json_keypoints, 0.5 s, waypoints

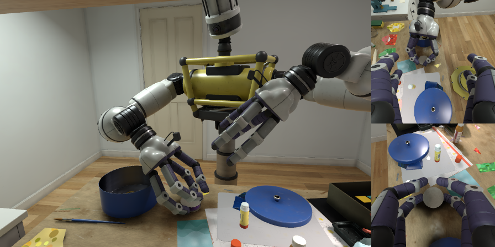R 665 153 43, -10 71 -69, 99 13 0, 23, tips 29 -27 230, 29 22 228, -29 41 233, -29 -41 233. L 570 225 226, 22 -69 -69, -95 -31 0, 202, tips 30 117 234, 29 -117 235, -29 -117 235, -29 117 235. Camera 1173 451 430, -82 -53 -24, -54 84 -2
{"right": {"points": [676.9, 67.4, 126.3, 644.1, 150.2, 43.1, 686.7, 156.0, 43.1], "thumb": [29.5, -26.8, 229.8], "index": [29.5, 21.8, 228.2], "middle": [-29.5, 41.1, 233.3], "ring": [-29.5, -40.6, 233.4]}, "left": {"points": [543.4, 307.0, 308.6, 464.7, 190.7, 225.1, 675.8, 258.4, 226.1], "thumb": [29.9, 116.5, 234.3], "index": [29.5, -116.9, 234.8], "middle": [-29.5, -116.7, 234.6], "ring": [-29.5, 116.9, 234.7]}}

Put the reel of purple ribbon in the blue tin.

{"right": {"points": [678.9, 60.1, 173.6, 630.0, 138.6, 88.1, 705.9, 148.7, 88.2], "thumb": [29.5, -40.9, 234.6], "index": [29.5, 41.0, 234.1], "middle": [-29.5, 41.1, 235.4], "ring": [-29.5, -41.6, 235.3]}, "left": {"points": [543.3, 307.1, 308.7, 464.6, 190.8, 225.3, 675.6, 258.5, 226.3], "index": [29.5, -116.7, 234.9], "middle": [-29.5, -116.4, 235.0], "ring": [-29.5, 116.1, 235.0]}}
